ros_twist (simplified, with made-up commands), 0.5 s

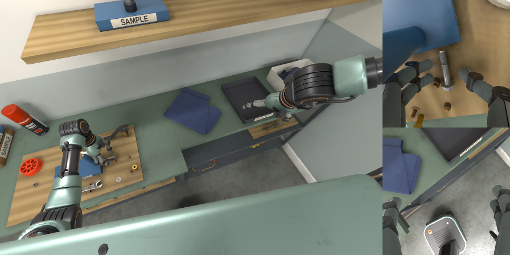R 418 -340 1127, 40 -12 -91, -43 -90 -7, 126, tips 0 -75 146, 12 74 147, -12 74 147. L 471 340 854, -8 -8 -99, 98 -18 -6, 37, tips 0 27 146, 12 -27 146, -12 -26 147. Base. Camera 121 -12 1574, 52 -9 -85, -17 -99 0

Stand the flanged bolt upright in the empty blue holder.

right_twist: {linear: {x: 0.000, y: 0.000, z: 0.000}, angular: {x: 0.00, y: 0.00, z: 0.00}}
right_gripper: {position: 0.126}
right_thumb: {thumb_x: 0.000, thumb_y: 0.000, thumb_z: 0.000}
right_index: {index_x: 0.000, index_y: 0.000, index_z: 0.000}
right_middle: {middle_x: 0.000, middle_y: 0.000, middle_z: 0.000}
left_twist: {linear: {x: -0.002, y: -0.001, z: -0.012}, angular: {x: 0.00, y: 0.01, z: 0.00}}
left_gripper: {position: 0.031}
left_thumb: {thumb_x: 0.000, thumb_y: -0.009, thumb_z: 0.000}
left_index: {index_x: 0.000, index_y: 0.008, index_z: 0.000}
left_middle: {middle_x: 0.000, middle_y: 0.008, middle_z: 0.000}
cmd_vel: {linear: {x: 0.000, y: 0.000}, angular: {z: 0.000}}
